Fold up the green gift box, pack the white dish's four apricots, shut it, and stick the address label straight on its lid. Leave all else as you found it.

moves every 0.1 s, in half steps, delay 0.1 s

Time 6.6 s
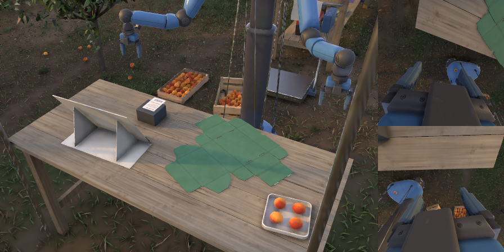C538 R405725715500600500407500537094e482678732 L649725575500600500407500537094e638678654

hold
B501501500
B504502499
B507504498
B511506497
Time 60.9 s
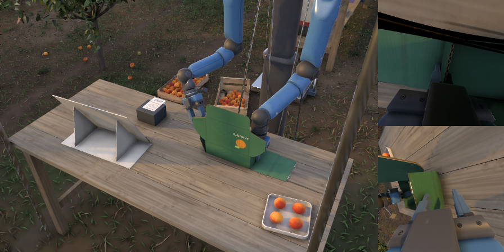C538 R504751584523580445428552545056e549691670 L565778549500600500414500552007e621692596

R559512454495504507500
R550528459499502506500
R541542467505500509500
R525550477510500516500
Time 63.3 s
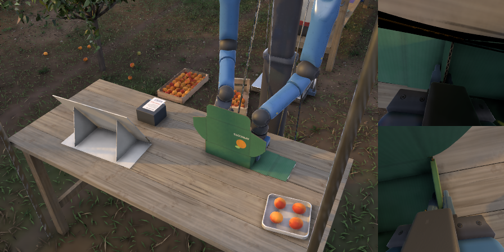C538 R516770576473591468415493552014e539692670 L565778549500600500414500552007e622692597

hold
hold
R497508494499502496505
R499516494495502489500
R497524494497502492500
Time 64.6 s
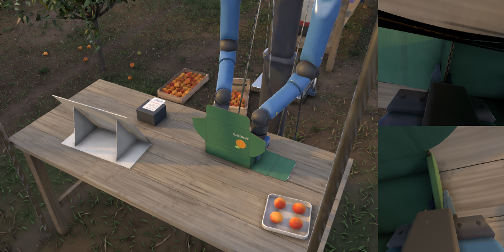C538 R517776576479592466415500553014e540692667 L565778549500600500414500552007e621691596

hold
R495538495
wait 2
R495532495498500502490 L502518498500500500528
R495526493 L502504498500502500500
R497520494 L505492497
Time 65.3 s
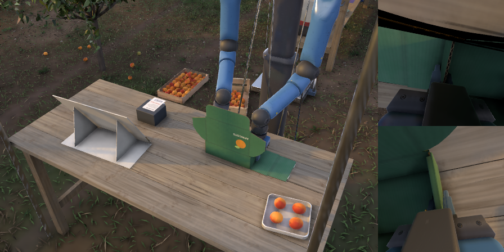C538 R517776576479592467415500553014e540692668 L565778549500600500414500552007e621692596

R497516494 L505478497
R497514494 L502468498
L500460500
L498440498
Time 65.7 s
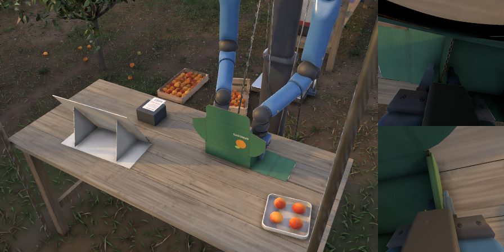C538 R517776576479592467415500552013e540692668 L565773549500600499415500552035e624692598

L503422494502500500465
L527428480
L554450463
L573484452
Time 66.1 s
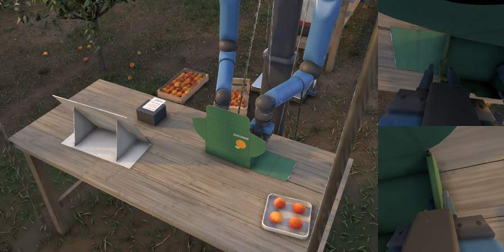C538 R517776576479592467415500552013e540692668 L570756546499600500415499552024e628692601

L582514445
L585532441
L583542441
L581546443
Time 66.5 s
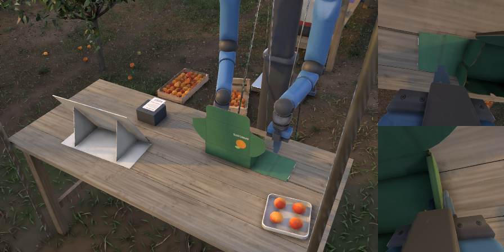C538 R517776576479592467415500552013e540692668 L588759535499600500415499552000e629693602

L576550444
L559558456
L539564467
L519558480
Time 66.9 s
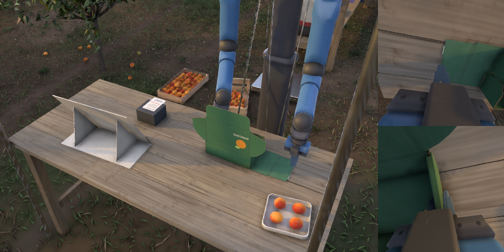C538 R517776576479592467415500552013e540692668 L602769525499600501415499552000e628692598

L505542491
L498524498
hold
hold
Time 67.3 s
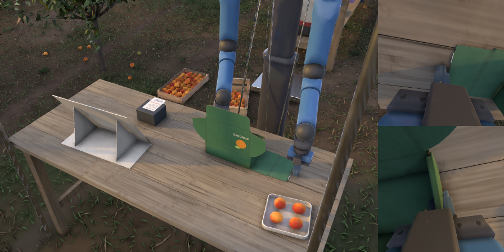C538 R517776576479592467415500552013e540692668 L604778523500600500415499552000e627692594

hold
hold
hold
L491506505
L484508510
